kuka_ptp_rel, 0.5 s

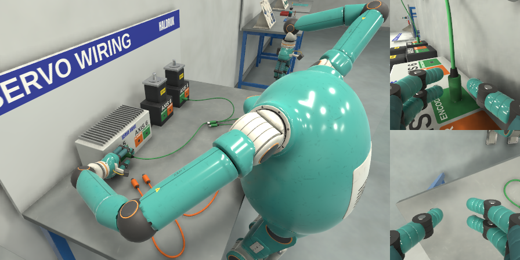R joints 51 131 -50 124 119 -71 -77, 267 -467 195, 1 1 -100, 0 100 1, 27, tips 0 -22 145, 12 21 147, -12 21 147. L joints 26 69 -27 79 142 -60 -98, 486 319 51, 33 -86 -39, -2 41 -91, 26, tips 0 22 145, 12 -21 147, -12 -21 147. Torso joints 481. Base. Camera -213 709 699, 55 -61 -57, -75 -67 0

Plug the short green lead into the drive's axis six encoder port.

R: PTP_REL {A1 0.35, A2 0.58, A3 -0.14, A4 0.05, A5 0.39, A6 0.16, A7 -0.42}
R: GRIP(26.5)
L: PTP_REL {A1 -12.18, A2 14.92, A3 8.98, A4 19.82, A5 -1.34, A6 7.72, A7 10.89}
L: GRIP(25.4)
L: SET_thumb({thumb_x 0.0, thumb_y -1.2, thumb_z 0.4})
L: SET_index({index_x 0.0, index_y 1.1, index_z 0.2})
SET_torso({t1 -1.5})
